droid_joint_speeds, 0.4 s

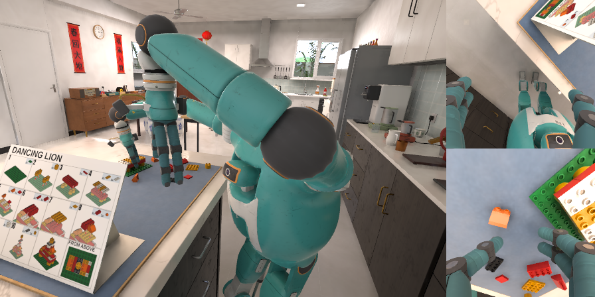R joints 88 90 -83 81 -71 96 -77, 414 -494 87, -23 4 -97, -7 -100 -3, 46, tips 0 -33 146, 12 31 146, -12 31 147. L joints 115 58 -58 92 -65 115 -22, 415 147 322, 0 0 -100, 0 -100 0, 126, tips 0 75 145, 12 -74 147, -12 -74 147. Torso joints 477. Base. Camera 506 598 502, -43 -85 -31, -90 44 4

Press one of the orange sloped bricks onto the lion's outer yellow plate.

[-0.01, -0.44, -0.07, -0.63, 0.22, 0.41, 0.31, 0.63, 0.000, 0.000, 0.000, 0.000, 0.000, 0.000, 0.000, 0.000, 0.000, 0.00, 0.00, 0.00, 0.00, 0.00, 0.00, 0.00, 0.00, 0.000, 0.000, 0.000, 0.000, 0.000, 0.000, 0.000, 0.000, 0.000, 0.000, 0.000, 0.000, 0.000]
